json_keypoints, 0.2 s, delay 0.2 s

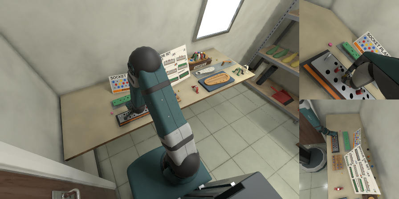R 509 85 848, 2 1 -100, 99 15 2, 1, tips 16 36 124, 16 59 126, 7 45 63. Base. Head -23 52. Camera 9 144 1621, 57 -24 -79, -38 -92 0
{"arm": {"points": [506.3, 84.2, 968.3, 498.4, 83.3, 848.1, 519.2, 86.4, 848.5], "thumb": [15.9, 35.5, 123.9], "index": [15.7, 58.5, 125.7], "middle": [6.7, 44.7, 62.6]}, "base": [0.0, 0.0, 0.000], "head": [-0.395, 0.907]}

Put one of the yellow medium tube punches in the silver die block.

{"arm": {"points": [506.2, 84.6, 967.8, 494.7, 82.8, 847.5, 522.9, 87.0, 848.1], "thumb": [16.0, 30.8, 124.0], "index": [14.6, 62.7, 125.9]}, "head": [-0.393, 0.908]}
